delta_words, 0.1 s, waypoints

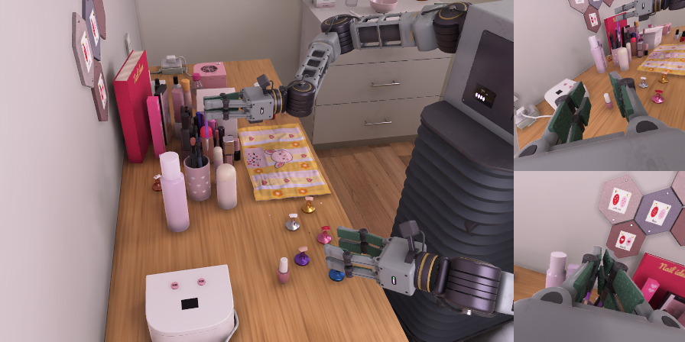R -108 536 964, -96 -3 -26, -26 1 96, 6. L 163 627 587, -80 23 55, 56 0 83, 44. Camera 1520, 0 60 80, 100 -1 0

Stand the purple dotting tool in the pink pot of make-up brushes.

R left 6 up 1 near 5 cw 4 tipright 1 close 3 L right 0 tipaway 0
